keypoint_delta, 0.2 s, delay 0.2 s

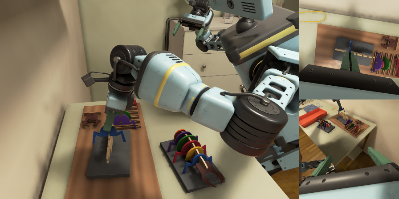R 181 251 1098, -44 60 -66, -87 -13 47, 110. L -116 372 512, -32 95 -2, -7 0 100, 4. Base. Camera 519, 0 49 87, 100 -1 0

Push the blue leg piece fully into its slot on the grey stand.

R500500500 L499517485500501496499501505 B500500500
